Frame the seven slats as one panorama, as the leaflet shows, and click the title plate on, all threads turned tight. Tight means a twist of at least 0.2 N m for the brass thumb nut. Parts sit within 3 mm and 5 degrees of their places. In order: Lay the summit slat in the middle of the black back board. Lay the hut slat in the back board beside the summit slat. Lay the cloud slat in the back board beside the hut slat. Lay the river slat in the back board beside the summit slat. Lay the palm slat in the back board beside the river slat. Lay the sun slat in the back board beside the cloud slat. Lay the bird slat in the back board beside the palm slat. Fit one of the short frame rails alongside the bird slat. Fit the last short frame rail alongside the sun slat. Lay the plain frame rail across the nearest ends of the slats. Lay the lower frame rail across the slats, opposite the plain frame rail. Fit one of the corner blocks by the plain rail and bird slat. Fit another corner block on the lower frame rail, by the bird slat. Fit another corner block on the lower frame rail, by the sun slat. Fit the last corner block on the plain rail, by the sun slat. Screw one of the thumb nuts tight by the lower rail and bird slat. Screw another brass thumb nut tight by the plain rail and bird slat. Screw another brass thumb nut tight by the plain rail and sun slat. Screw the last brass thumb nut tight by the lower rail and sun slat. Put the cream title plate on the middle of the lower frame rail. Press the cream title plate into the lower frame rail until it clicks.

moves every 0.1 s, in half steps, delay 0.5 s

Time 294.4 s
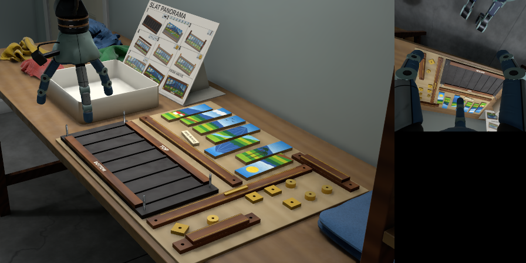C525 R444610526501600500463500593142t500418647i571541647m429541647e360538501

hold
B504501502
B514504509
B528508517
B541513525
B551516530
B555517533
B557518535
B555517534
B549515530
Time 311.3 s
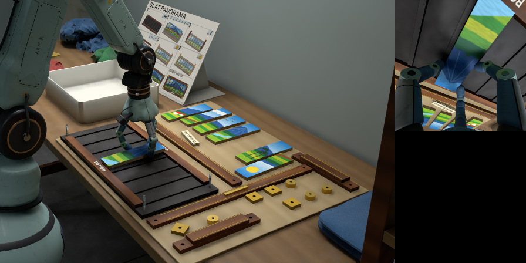C525 R468675602505600502445501584062t500457647i533519646m468519646e429544560

Rm503494499
hold
hold
Rt500504499i499498499m501497499
Rt500501500i501500500m500501500
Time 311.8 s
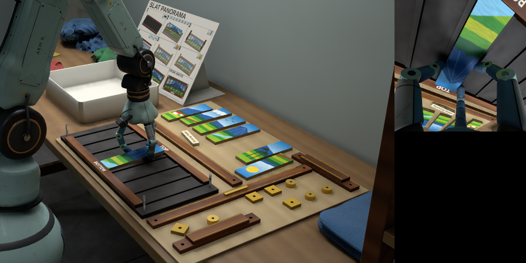C525 R468676602505600502445501584061t500458647i531520646m469520646e430545561

Rt500498500i502501500m498501500
Rt500496500i504502500m496502500
Rt500494499i508504500m491503500
Rt500495500i508503501
Rt500499500m494501501
hold
Rt500502500i503500500
hold
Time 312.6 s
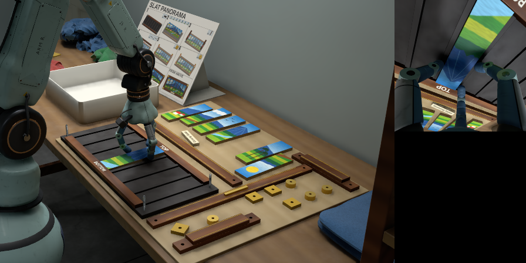C525 R468676602505600502445501584066t500455647i533521646m467522646e430545561

Ri503500500
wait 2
R500478500
R501456503t500499500i503501501m498501500
R507450519i501501500
R513456542
R526476572501500503500
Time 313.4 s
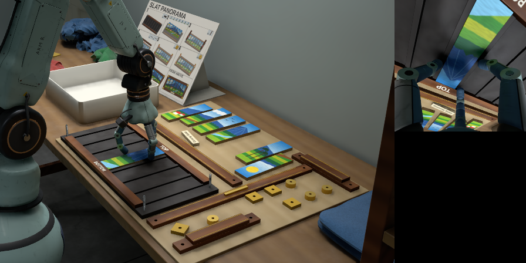C525 R468676602505600502445501584077t500453647i540523646m460523647e430545561

R536498597503500504500
R539510609503500504500
R540510612503500504500
R540510612505498504500
R540510612
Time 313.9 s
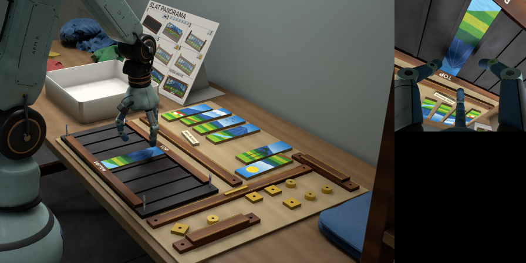C525 R469666606505600502445501584080t500453647i542524647m459524647e426543558

R541510615505500503500
R540512612505500504500
R540512612505500504500
R540510612
R540510607504500502500
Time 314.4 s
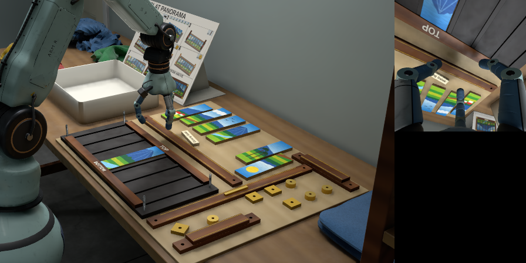C525 R479667634501600503445498584080t500452647i542524647m459524647e438553575

R536510597504500502500
R528508575504500502500
R519504553
R511502528
hold
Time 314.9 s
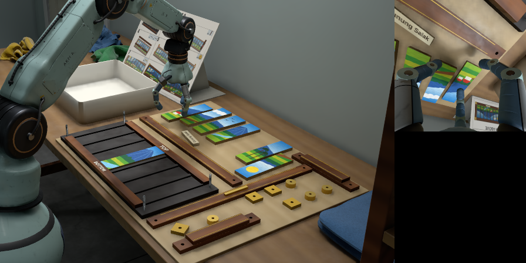C525 R490670665497600505445494583080t500452647i542524647m459524647e448573595

hold
R500498500
hold
hold
hold
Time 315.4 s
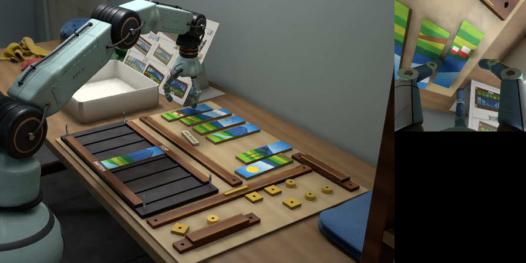C525 R496672683495600506445492583080t500452647i542524647m459524647e452594607

R496512500
R494522499
R496524500
R498520499
R500518500
R500512500
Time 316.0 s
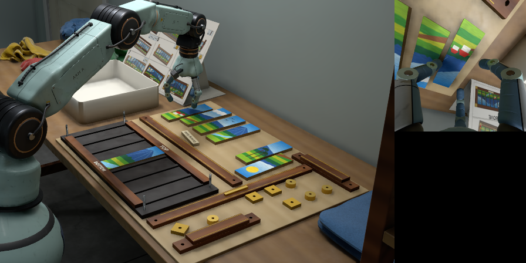C525 R496672683496600507445492583080t500452647i542524647m459524647e452593607

R499506502
R498504504
R494502508
R492500512
R491500514
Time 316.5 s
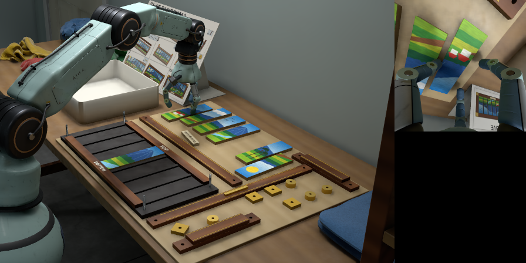C525 R495677683496600507445492583080t500452647i542524647m459524647e452594607

R491500514
R494498508
R499496502
R501490498
R500486496
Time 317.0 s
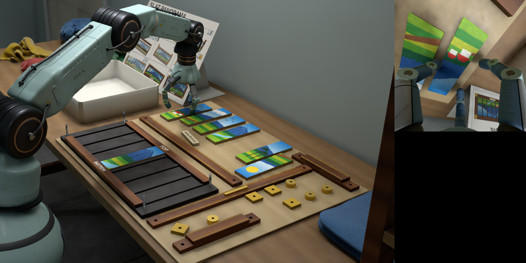C525 R494678684496600507445492583080t500452647i542524647m459524647e452596608

R486488487497500496500
R474494476492500494500
R468496474490500493500
R471498477492500494500
R483500485495500497500
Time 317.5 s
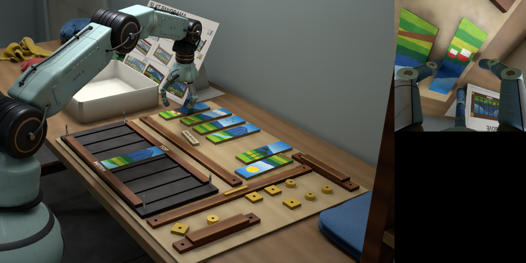C525 R493677686496600507445492583080t500452647i542524647m459524647e451596609

hold
hold
hold
hold
R498518499498500499500
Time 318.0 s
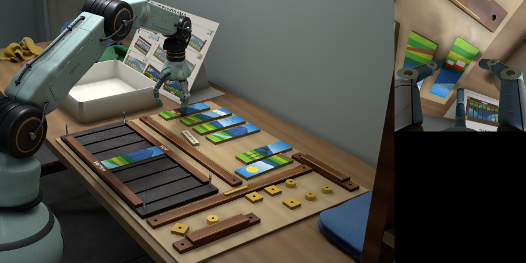C525 R487675681500600502445499584080t500452647i542524647m459524647e447587607

R498534499
R497532501499500497500
R500518500
hold
hold
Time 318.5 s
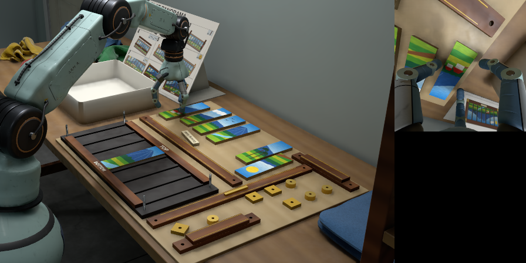C525 R487676680501600500445500584080t500452647i542524647m459524647e447586606

R500506500
Rm500499500
Ri500499501
hold
hold
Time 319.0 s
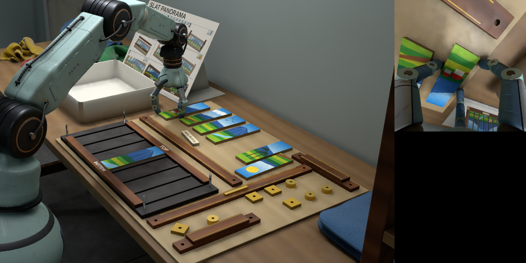C525 R486681680502600500445501584080t500452647i542525646m458525647e447588608

Rt500505500i496497500m504498500
hold
Rt500505500
Rt500505500i496498500m504498500
Rt500505500i496498500m504498500
Rt500505500i500500501m504498500
Rt500500499m501500500
Rt500504499i495497500m504497500
Rt500507498i491494499m508494499
